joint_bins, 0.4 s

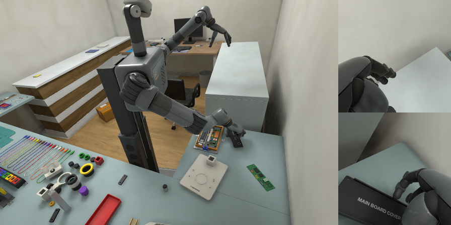R joints 56 7 -101 63 20 -58 105, 540 103 20, -1 -2 -100, 100 -1 -1, 30, tips 16 15 111, 27 78 111, 6 45 63, -13 42 57. L joints -17 76 51 126 85 -91 21, 428 456 525, 0 0 -100, -100 0 0, 96, tips 17 13 122, 29 -106 123, 6 -107 125, -18 -107 121. Torso joints 791. Base. Camera 386 -788 877, -24 78 -58, 97 20 -12

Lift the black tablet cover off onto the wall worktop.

126 127 129 123 130 135 126 39 128 128 128 128 128 128 128 128 128 128 128 128 128 128 128 128 128 128 128 255 128 128 128 128 128 128 128 128 128 128 128 128 128 128 128 128
